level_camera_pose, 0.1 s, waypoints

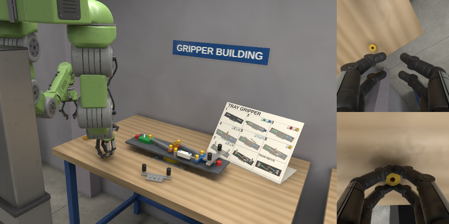R -291 661 1242, 0 100 0, 84 0 -55, 0, tips 19 -6 146, 18 6 146, -18 6 146, -18 -6 146. L -524 524 1426, 0 100 0, -92 0 -39, 23, tips 19 19 146, 18 -19 146, -18 -19 146, -18 18 146. Base. Camera 1534, 1 32 95, 100 -4 0
R427665561500600500584500445000t500500500i500500500m500500500r500500500 L369631606500600500408500461023t500500500i500500500m500500500r500500500 B500500500

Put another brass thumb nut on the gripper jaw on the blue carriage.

R429652560500600500584500445000t500508497i500488494m500488495r500512494 L369631606500600500408500461022i500499500r500499500
